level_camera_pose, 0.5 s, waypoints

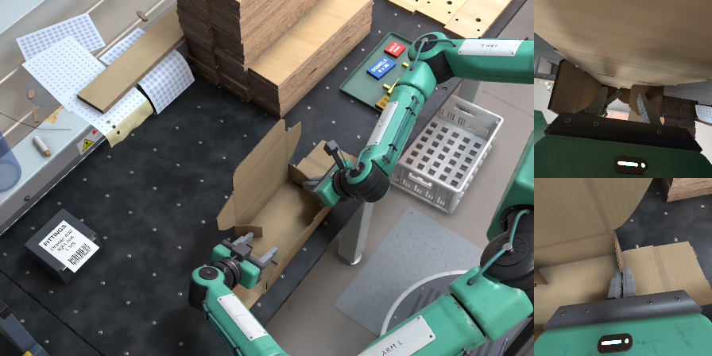R 76 1416 897, -57 70 42, 60 1 80, 3. L -41 1412 732, 51 48 72, -82 0 57, 56. Base. Camera 2308, -2 84 54, 100 2 0
R519854474443570542560501580003 L490853433551548572418500557056 B500500500

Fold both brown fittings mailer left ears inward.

R519856474442568545561501579000 L487853426551547572418500558080
